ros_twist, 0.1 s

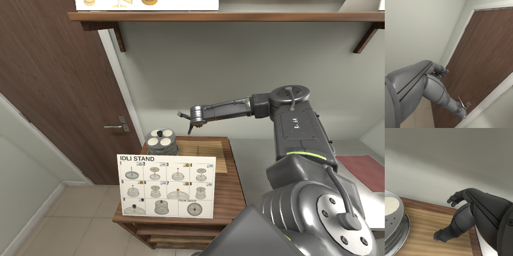R 568 -362 1144, 26 17 -95, 56 -83 0, 70, tips 13 -2 104, 20 81 105, 5 81 105, -8 34 55, -18 33 50. L 497 148 1523, 73 -56 -39, -62 -78 -3, 81, tips 13 10 103, 18 -89 104, 3 -89 105, -11 -90 102, -24 -88 86. Base. Head -35 40. Camera 123 -50 1605, 62 -44 -65, -58 -82 0

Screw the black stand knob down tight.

finished: true
